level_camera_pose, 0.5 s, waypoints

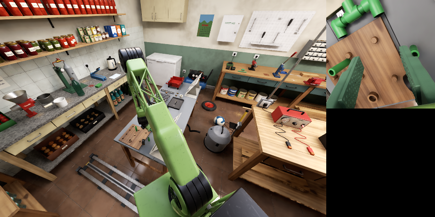R -167 901 689, -2 95 30, 76 20 -61, 54. Base. Camera 1041, 0 67 74, 100 0 0
R458725422498595530576520439054 B500500500

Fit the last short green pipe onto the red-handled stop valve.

R462742407508591541598500481054
